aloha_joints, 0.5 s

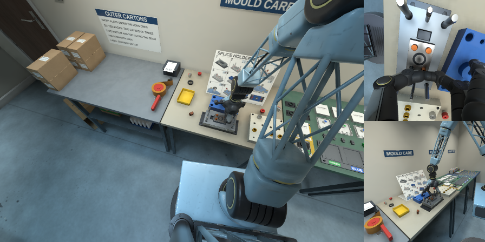R joints 4 25 4 133 -4 21 4, 528 4 38, 2 1 -100, 100 0 2, 0, tips 0 -11 153, 30 111 168, 0 6 156, -30 112 167. Torso joints 504. Base. Camera 7 213 787, 51 7 -86, 14 -99 0
[0.061, 0.435, 0.075, 2.324, -0.075, 0.361, 0.072, 0.00, 0.000, -0.011, 0.153, 0.030, 0.111, 0.168, 0.000, 0.006, 0.156, -0.030, 0.112, 0.167, 0.504, 0.000, 0.000, 0.000]

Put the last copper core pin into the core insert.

[0.180, 0.334, 0.105, 2.348, -0.065, 0.439, -0.074, 0.16, 0.000, -0.025, 0.159, 0.030, 0.125, 0.157, 0.000, 0.022, 0.160, -0.030, 0.125, 0.157, 0.504, 0.000, 0.000, 0.000]
